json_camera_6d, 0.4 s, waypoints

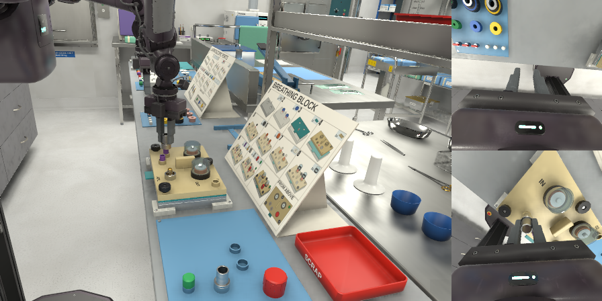R -173 -34 959, -6 92 40, 91 21 -35, 21. L -288 -222 1210, -5 91 40, 28 40 -87, 27. Base. Camera 1321, 6 -91 -40
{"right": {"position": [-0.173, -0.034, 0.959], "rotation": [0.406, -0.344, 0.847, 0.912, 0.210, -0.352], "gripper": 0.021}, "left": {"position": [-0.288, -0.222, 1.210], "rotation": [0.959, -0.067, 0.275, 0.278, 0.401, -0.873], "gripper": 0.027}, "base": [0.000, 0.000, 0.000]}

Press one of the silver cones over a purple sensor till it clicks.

{"right": {"position": [-0.175, -0.021, 0.965], "rotation": [0.510, -0.319, 0.799, 0.858, 0.251, -0.447], "gripper": 0.000}, "left": {"position": [-0.287, -0.222, 1.210], "rotation": [0.959, -0.067, 0.275, 0.278, 0.401, -0.873], "gripper": 0.027}, "base": [0.000, 0.000, 0.000]}
